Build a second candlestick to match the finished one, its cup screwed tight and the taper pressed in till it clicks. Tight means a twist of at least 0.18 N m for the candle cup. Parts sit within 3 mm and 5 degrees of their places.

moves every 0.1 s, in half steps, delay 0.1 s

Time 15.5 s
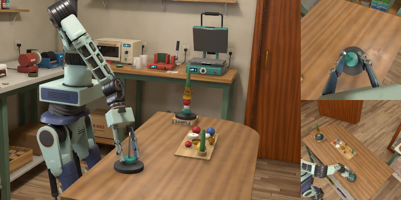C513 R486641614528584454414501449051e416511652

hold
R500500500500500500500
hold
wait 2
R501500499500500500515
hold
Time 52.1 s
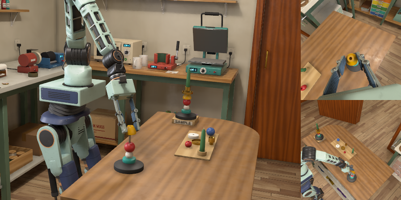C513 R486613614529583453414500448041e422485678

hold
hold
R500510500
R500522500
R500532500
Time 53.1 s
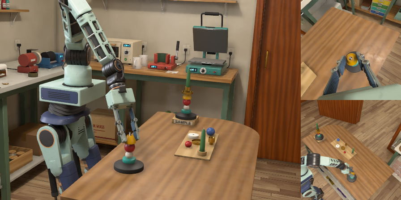C513 R486621614529583453414500448041e420492668

hold
R500500500500500500500
hold
hold
hold
R501500499500500500515
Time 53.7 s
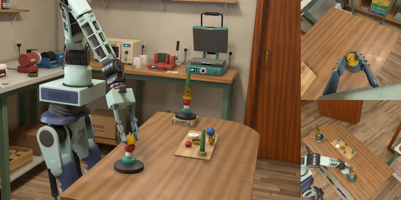C513 R486621614529583452414500449041e420492669

hold
hold
hold
R496498504
R491492514503500500500
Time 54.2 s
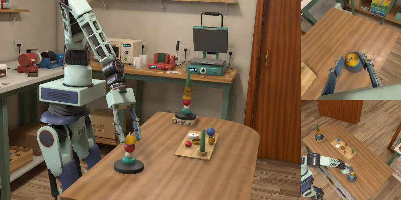C513 R486621614529583453414500448057e420492669

R487482529503500500517
R488468548500498500500
R503466564500494500500
R538480571500488500500
R571498570500482500500
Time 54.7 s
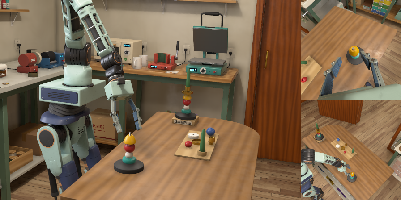C513 R487615628531583454417500445074e420485679

R585506568501480501500
R585506568501480501500e541510488
R585506568500480500500
R582508565500480500500
R582510565500480500500
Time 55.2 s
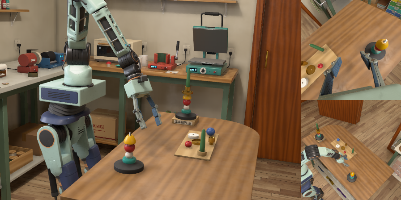C513 R510616646538584461429499430074e432487677

R584514566501480499500
R584516566501480499500
R582518565500480500500e554532481
R582522568500480500500
R580526565501480499500
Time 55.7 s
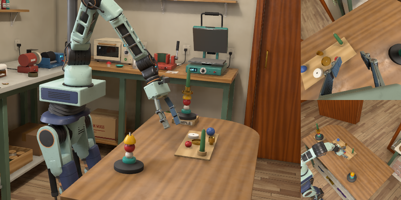C513 R533621664544584469443499418074e448495672

R580528562501480499500
R578530561500480500500
R577534562500480500500e565548495
R571532559500482500500e558548497
R561526549501484499500
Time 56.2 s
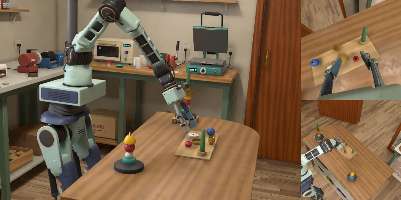C513 R554630681549584477458499409074e466507672

R549520539501488499500
R531512526501492499500
R517506514
R506502506499498499500
hold
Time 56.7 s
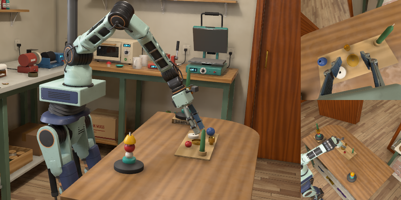C513 R562633687550584481464500407074e472512673

hold
hold
hold
R501516499
R501532499
R501544499
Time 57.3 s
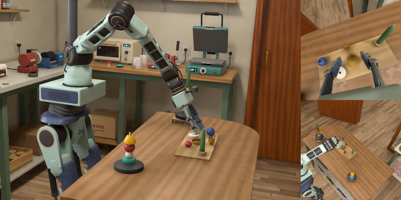C513 R562635687551584481465500406074e473515672

R501550499e514544480
R500542500
R500528500
hold
R499504501
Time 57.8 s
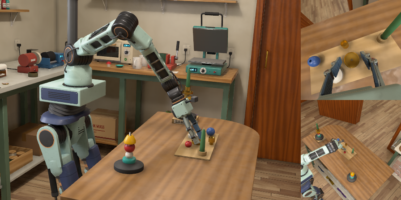C513 R562645687551584481465500406074e477523669

hold
R500500500500500500460
R500500500500500500460
R500500500500500500460
R500500500500500500460
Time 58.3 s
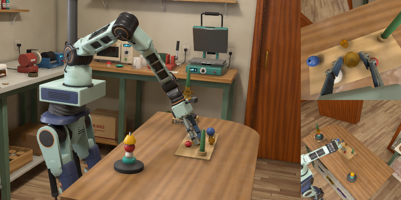C513 R562645687551584481465500406058e477523669

R500500500500500500460
R500500500500500500490
R500500500500500500490
R500500500500500500490
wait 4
R500484500
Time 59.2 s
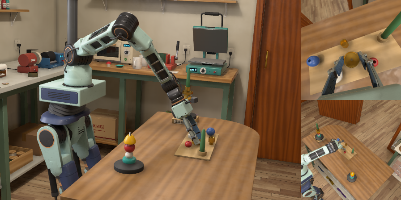C513 R562645687551584481465500406057e477523669

R499466499
R493444493
R483430486501502501500e460438511
R460436467501510501500
R434456449500516500500
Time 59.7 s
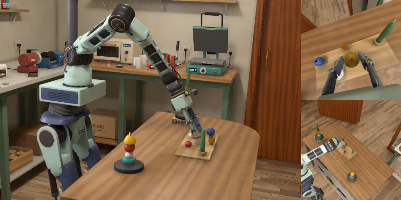C513 R559632685550584480463500407057e468510672

R422468437500520500500
R418474435500520500500
R419476437500520500500e434464495
R418478435500520500500
R416478434500520500500
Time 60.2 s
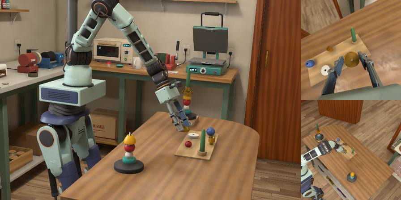C513 R538624668546584472447501415057e450498670

R416476434499520501500
R416476434500520503500
R418476435501520501500
R418476435500522500500e446470522
R416476434499522501500e449472525
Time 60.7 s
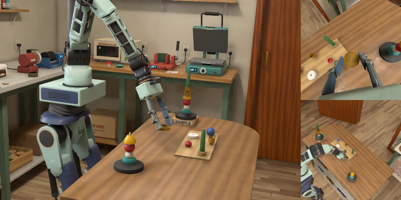C513 R515618650540584464432501427057e433488676

R418478435499520501500
R418478435499520501500
R418476435500520500500
R420476438500518500500
R429480444499516501500
